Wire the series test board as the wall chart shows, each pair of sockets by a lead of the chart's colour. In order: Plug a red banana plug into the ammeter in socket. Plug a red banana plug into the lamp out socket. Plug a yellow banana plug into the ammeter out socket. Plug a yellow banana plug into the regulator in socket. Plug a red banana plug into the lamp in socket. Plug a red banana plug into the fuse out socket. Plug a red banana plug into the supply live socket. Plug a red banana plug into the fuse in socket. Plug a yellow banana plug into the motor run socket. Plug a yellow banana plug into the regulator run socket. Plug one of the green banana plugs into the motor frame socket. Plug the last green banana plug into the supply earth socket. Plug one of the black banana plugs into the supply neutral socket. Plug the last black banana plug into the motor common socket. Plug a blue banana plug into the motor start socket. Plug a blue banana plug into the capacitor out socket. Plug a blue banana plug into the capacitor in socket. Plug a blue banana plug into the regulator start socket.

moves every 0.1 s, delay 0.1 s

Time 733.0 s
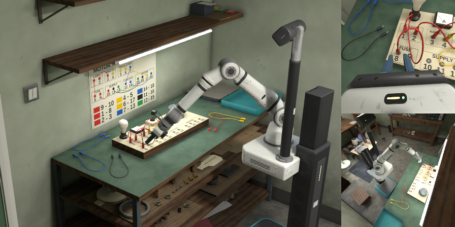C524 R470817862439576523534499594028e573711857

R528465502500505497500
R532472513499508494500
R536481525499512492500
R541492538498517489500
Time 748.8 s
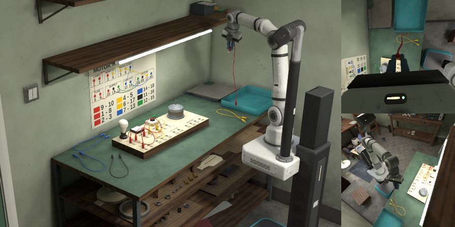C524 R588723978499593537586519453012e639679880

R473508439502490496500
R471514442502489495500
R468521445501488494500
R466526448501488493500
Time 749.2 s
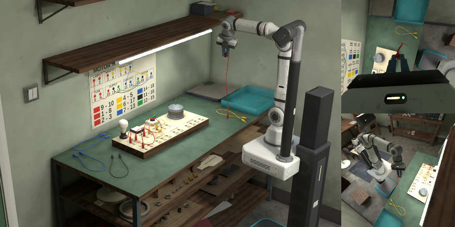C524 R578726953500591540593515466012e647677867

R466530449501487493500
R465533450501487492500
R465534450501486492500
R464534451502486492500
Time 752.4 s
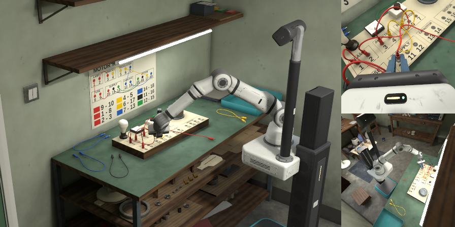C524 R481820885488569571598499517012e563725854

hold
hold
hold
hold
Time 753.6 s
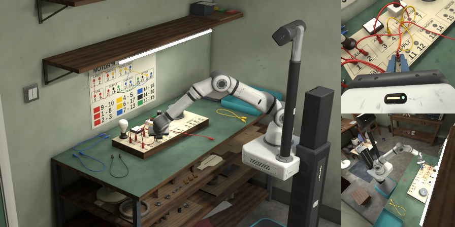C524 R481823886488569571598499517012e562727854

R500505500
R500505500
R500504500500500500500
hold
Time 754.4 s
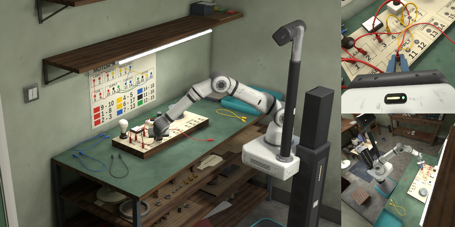C524 R481825885488569571599499517012e562728854

R500513500
R500514500
hold
hold
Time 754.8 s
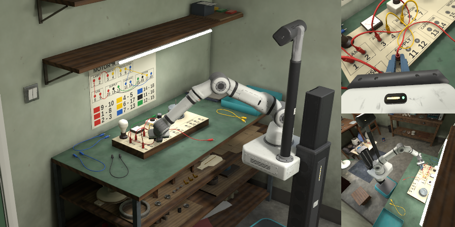C524 R481827885488568572599500517012e561730854

R500506500
R500502500
R500500500
R500499500
R500498500
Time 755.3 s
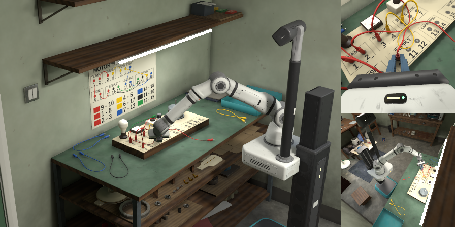C524 R481827885488569572599499517012e561729854

hold
hold
R500499500
R500500500500500500512
hold
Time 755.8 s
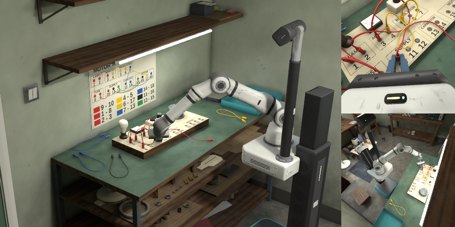C524 R481827886488569571599499517012e561729854

hold
hold
hold
hold
R501497497
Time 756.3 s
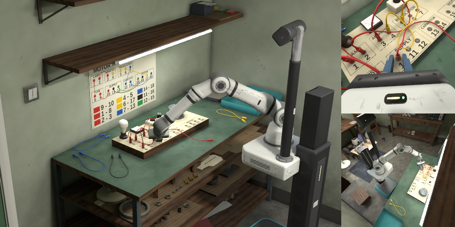C524 R481827886488569571599499517024e561729854

R501493494
R502487488
R503481482500500500504
R504473476
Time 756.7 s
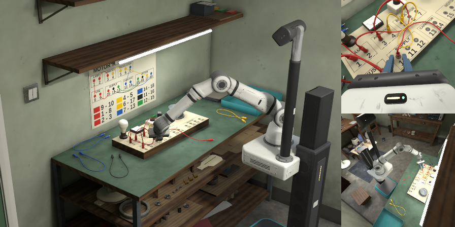C524 R482823882488569571599499517024e562728853

R505467474
R507463476501499497500
R511462482501497494500
R518465492500495488500
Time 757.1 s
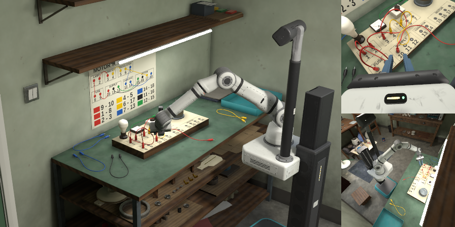C524 R484809872489569572598497518028e567721849

R527470503499492481500
R535479514497488473500
R543488522496485468500
R548497527494483464500
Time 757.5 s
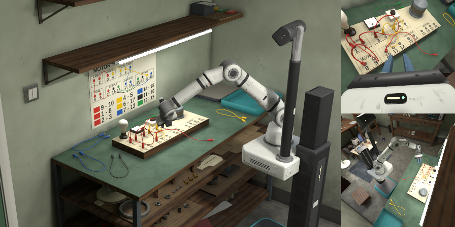C524 R496798875500572569589469532028e574711850

R550502528492482462500
R551506529488482461500
R552508529486483462500
R552510529483484463500
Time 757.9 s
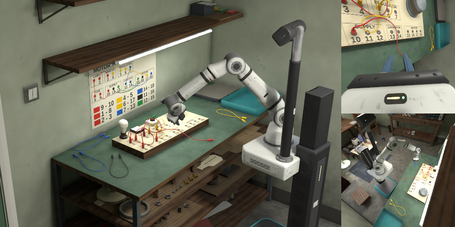C524 R513799885519574564558439554028e580705857

R552511527480485464500
R551512527477486466500
R550513526475486468500
R549516525472487470500
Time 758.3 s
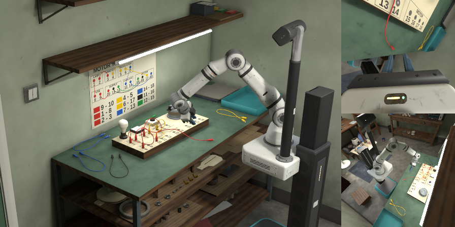C524 R534803896544574551510439579028e582702866

R547519523470489472500
R540524520472492477500
R533529516475494482500
R523533511481496487500
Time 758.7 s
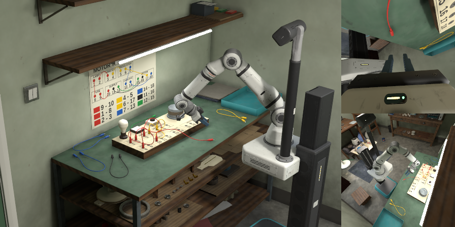C524 R555812907568568529477482596028e580705878

R516534507487497492500
R508532504494499496500
R503527501498500499500
R500520500
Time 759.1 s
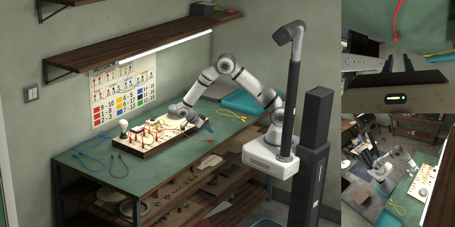C524 R560826910575563520473501596028e573714884

R500513500
R500506500
hold
hold
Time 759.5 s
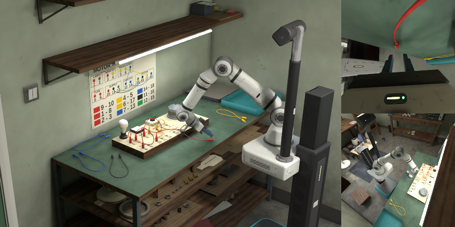C524 R560831910574564520473500596028e570718885

R500500500
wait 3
R500503499
R500506499
R500510499500501501500
R499512499
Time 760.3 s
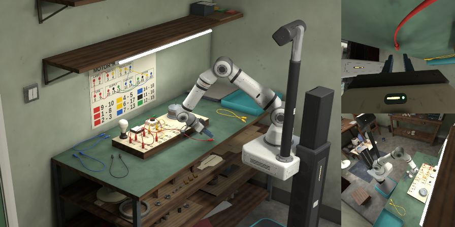C524 R560832910574564520474500596028e569719885

R500513499
R500512499
R500509500
R500506500
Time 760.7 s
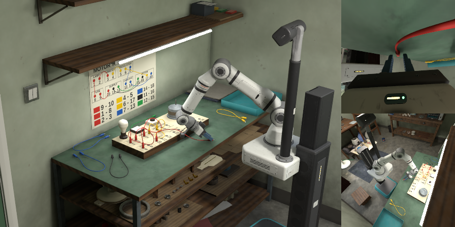C524 R560837909574564519474500597028e567722886

hold
hold
R500500500500500500472
hold
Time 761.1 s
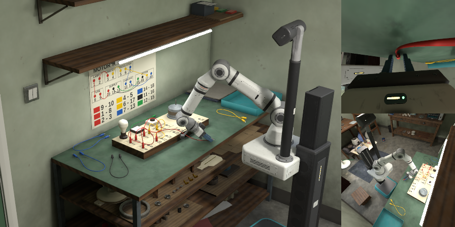C524 R560839909574565519474500597028e566723886

hold
hold
hold
hold
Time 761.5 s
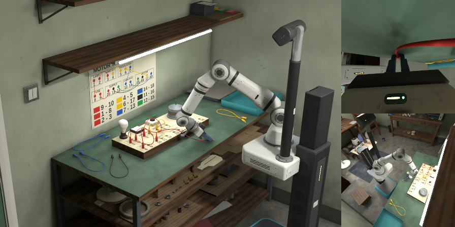C524 R560839909574565519474500597012e566723886

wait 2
R500495500
R500489500
R500480500
R498472499502500501500
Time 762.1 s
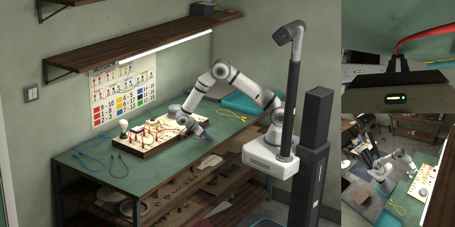C524 R560836909574565519474500597012e567721886

R492463498506500505500
R485456496510501510500
R475452493516502517500
R466452490520504523500
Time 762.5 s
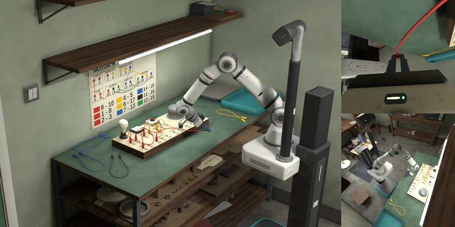C524 R557823909569568524475491596012e575711882

R456455487522506530500
R448459484522508535500
R442467482520510537500
R438476480516511536500
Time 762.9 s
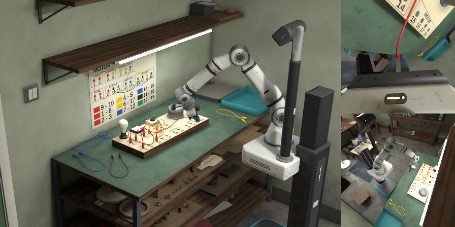C524 R540804903541581542494456590012e588698872

R434486478511511535500
R431493476508512535500
R430497474505513535500
R430499472502513535500
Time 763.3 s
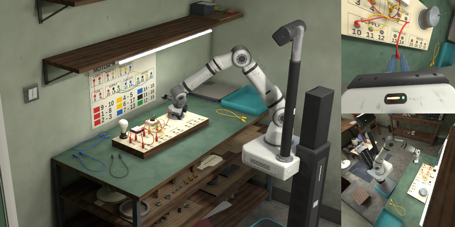C524 R510797892502584554539450577012e588697865

R431499470498512534500
R435500469496511533500
R444505471494509529500
R454512475494508524500
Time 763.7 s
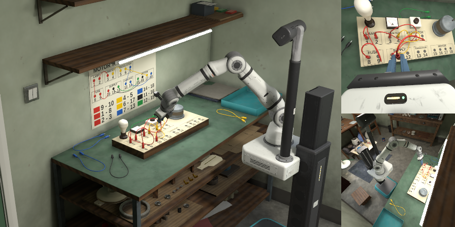C524 R486796881476581554567473570012e581704859

R467520482495505517500
R479529488496503511500
R490536495
R497538499499501502500
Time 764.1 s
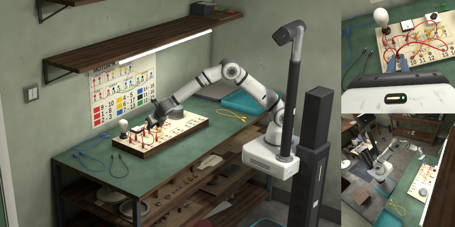C524 R471805872460576550577498564012e574711855

R500535500
R500528500
R500519500
R501512500
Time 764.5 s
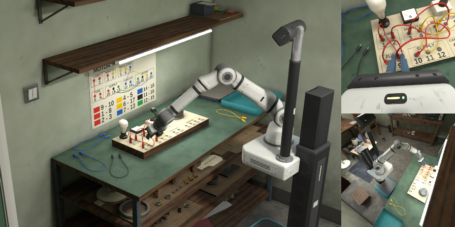C524 R470818872459576550577499564012e569717854

R501506500
hold
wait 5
R499501500
R499503500
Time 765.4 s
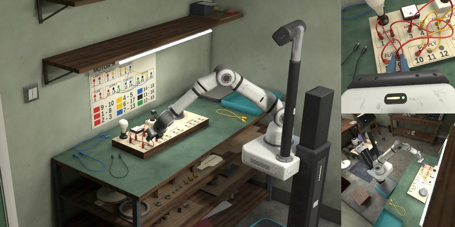C524 R470821872459576550577499564012e567719854

R499505501
R500506501
R500506500
R501506500
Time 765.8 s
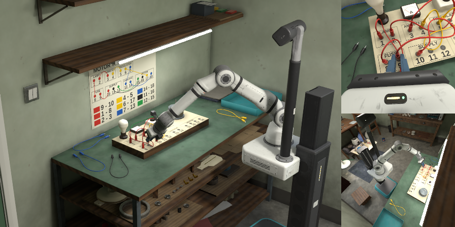C524 R470822873459576550577499564012e567720854

R500506500
R500506500
hold
R501503499
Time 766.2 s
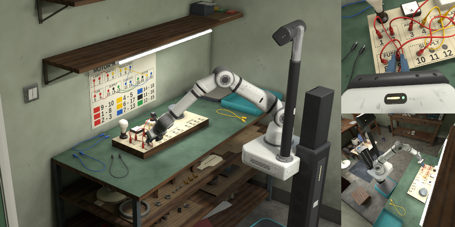C524 R470824873459576550577499564012e566721854

R501503499
hold
R501504499
R501508499
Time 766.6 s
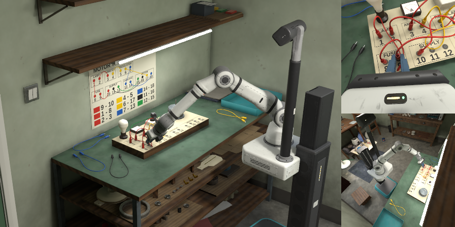C524 R470824873459576551577499564012e566722854

R501512499
R501513499
R501515499
hold
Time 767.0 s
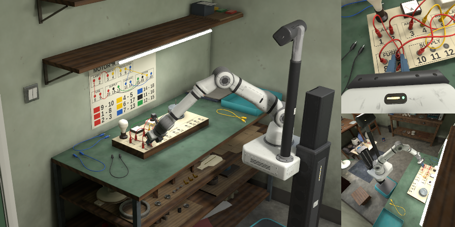C524 R470826873458575551577500564012e565723854

hold
R500505500
R500502500
R500500500
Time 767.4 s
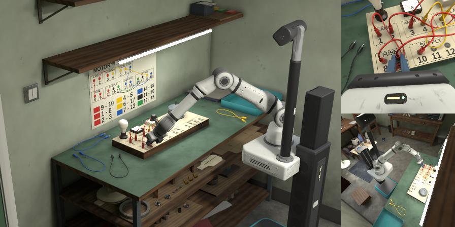C524 R470827872458575551577499564012e565723854

R500498500
hold
hold
hold
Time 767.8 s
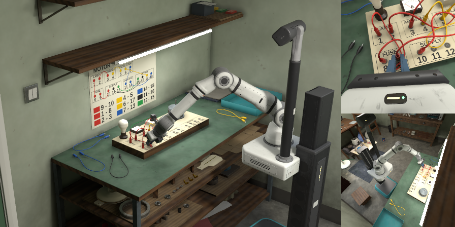C524 R470827873459576550577499564012e565723854

R500499500500500500512
hold
hold
R501501500
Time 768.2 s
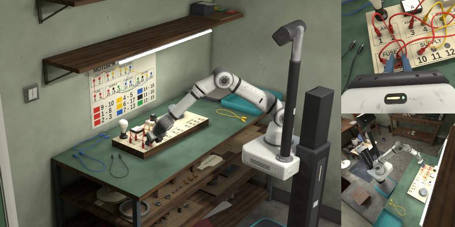C524 R470826873459576550577499564024e565723854

hold
hold
hold
R502497497
R504492495
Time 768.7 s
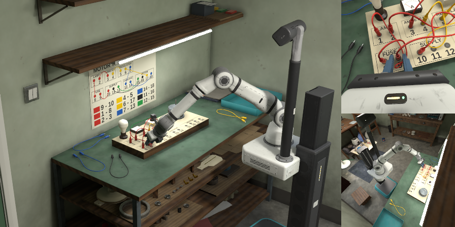C524 R470827872459576550577499564024e565723854

R507485491
R511478487500500500505
R514470483
R516463481500500499500
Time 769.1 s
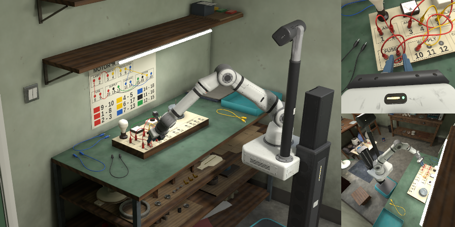C524 R474820868459576550577499564025e568718852

R521462486501500497500
R525465495502500495500
R532473509503501491500
R538482521503502487500
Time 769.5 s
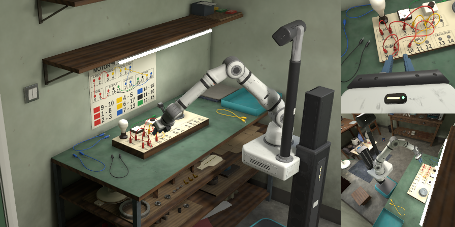C524 R483805864463577551577494564029e578708851

R546493534503503482500
R552501544504504479500
R556507549503504477500
R558509550501505475500
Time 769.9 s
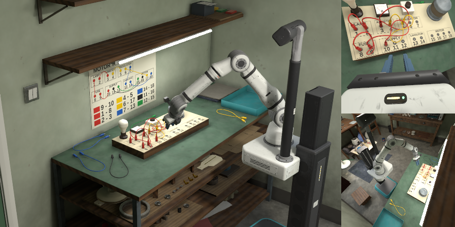C524 R499802876481581556575475561029e585701856

R559509550498506475500
R559509549496507475500
R559508549494507476500
R558508548492508477500
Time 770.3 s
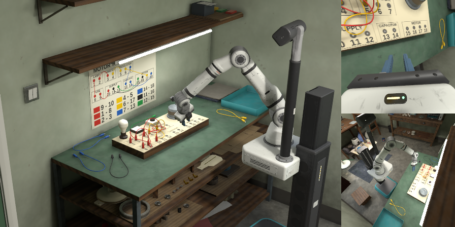C524 R525806899517582554565449556029e587698865

R558508547490510478500
R558508546488511479500
R558508546485513480500
R558508545483514482500
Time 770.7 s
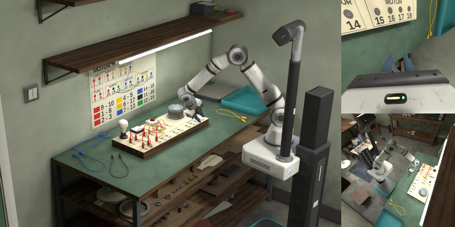C524 R548809918548579537556439557029e587699879

R557508544481515485500
R555507543480516488500
R554507543479517492500
R553507542479517495500
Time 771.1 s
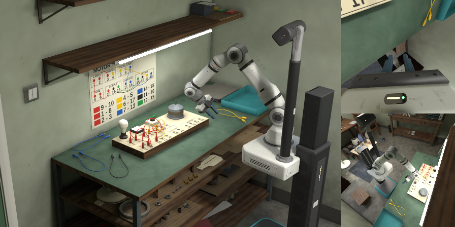C524 R568812934567574508556443560029e588704898

R552507542478517499500
R551507542478518502500
R550508542479518506500
R549508542481517508500
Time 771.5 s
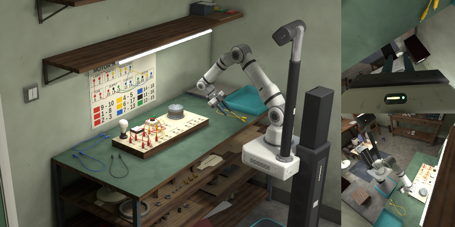C524 R589815952566568468570461560029e597711921

R547509541484516511500
R543511540486514513500
R536516534489511512500
R528520526493508510500
